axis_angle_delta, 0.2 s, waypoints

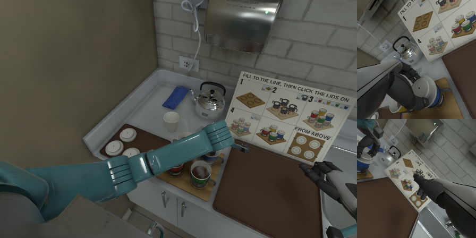R 407 -228 202, 25 5 -97, 95 20 26, 0, tips 65 95 80, 23 80 105, 4 84 111. L 492 78 119, 1 0 -100, -94 -34 0, 50, tips 15 -13 124, 24 -78 125, 6 -78 125. Base. Head 25 47. Camera 90 34 676, 62 29 -73, 42 -91 0

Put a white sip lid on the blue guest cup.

right position: 0.0 0.0 0.0; thumb: 0.0 0.0 0.0; index: 0.0 0.0 0.0; middle: 0.0 0.0 0.0
left position: -0.1 0.0 0.4; rotation: 1.00 0.06 -0.01 0.2; gripper: 3.6; thumb: 0.0 -1.2 -0.1; index: -0.1 0.4 0.0; middle: 0.0 0.5 -0.1
base: 0.0 0.0 0.0
